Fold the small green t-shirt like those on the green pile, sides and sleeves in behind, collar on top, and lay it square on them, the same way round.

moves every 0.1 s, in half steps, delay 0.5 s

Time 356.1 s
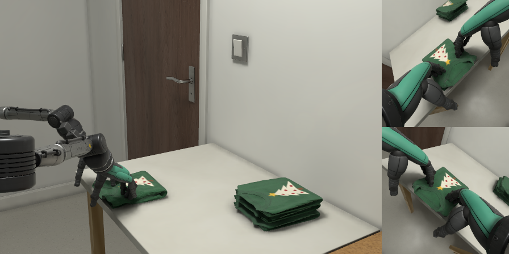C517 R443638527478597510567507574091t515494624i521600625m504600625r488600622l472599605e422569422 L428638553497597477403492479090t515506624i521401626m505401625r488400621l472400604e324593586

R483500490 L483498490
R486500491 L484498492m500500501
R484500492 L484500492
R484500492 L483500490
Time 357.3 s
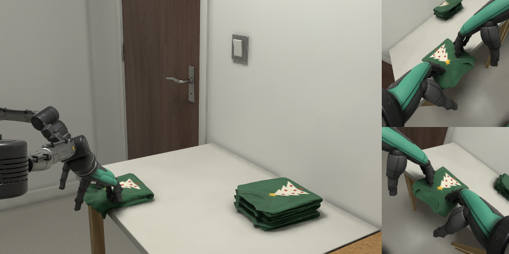C517 R434639522478597510567507574091t515494624i521600625m504600625r488600622l472599605e422569416 L419638548497597477403492479090t515506624i521401626m504400626r488400622l472400604e318593589

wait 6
Lm500500501
hold
R500498500t500503500i500497500m500498500r500499500l500499501 Lt500498500i500501500m500503501r500501500l500502502
R500490500t500505501i500497501m500499500r500494500l500497502e499490496 L500492500t500497501i499500500m500501500r500506500l500504502
R499480498t501514502i500493501m500496500l500496502e499484498 L500482500t500486502i500506501m500504500l500504502
R499476498502500499500t500502500i500499500m500499500r500498500l500499500 L499478498500500497500t500498500i500502500m500502500r500502500l500500501
R499476498t500509501i500495501m500498500r500497500l500499501 L499478498t500490501i500505501m500503500r500501500l500501501
R500480500502500496500t500494499i500502500r500502500l500503499 L497482500502500496500t500507499i500497499m500500499r500498500l500499500
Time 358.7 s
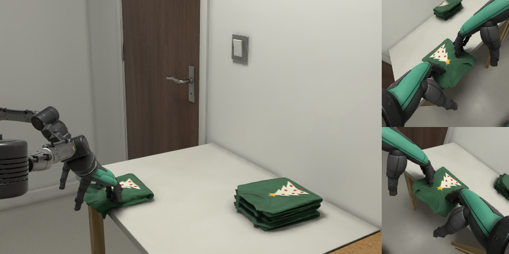C517 R434639522478597510567507574090t515494624i521599625m504599625r488600622l472598605e422569416 L419638548497597477403492479089t515505625i521401626m504401626r488400622l472401605e318593589

R500484500502500496500t500495499i500502499 L498484501502500496500t500499500i500501500m500502500r500502500l500502501
R495488496504500495500 L496488498503500493500t501488500i500506500m500504500r500503500l500503501
R491490494506502491500 L492488496505498489500t500504499i500498499m500499500r500499500l500499499
R484492492511504485500 L485490493508496484500t500507498i500497499l500497499e477494509
